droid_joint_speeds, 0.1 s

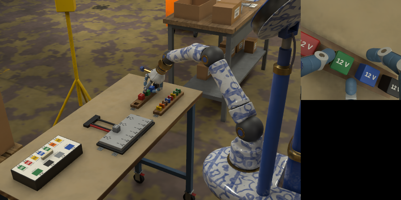R joints 26 40 1 76 21 36 51, 693 -233 50, 54 0 -84, 0 -100 0, 52, tips 0 -34 147, 29 17 147, -30 18 146. Torso joints 422. Base. Camera -268 1288 1023, 46 -73 -50, -86 -51 -3

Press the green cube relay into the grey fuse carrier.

[0.00, 0.00, 0.00, 0.02, 0.00, -0.02, 0.00, 0.69, 0.000, 0.011, 0.000, 0.000, 0.000, 0.000, 0.000, 0.000, 0.000, 0.000, 0.000, 0.000, 0.00]
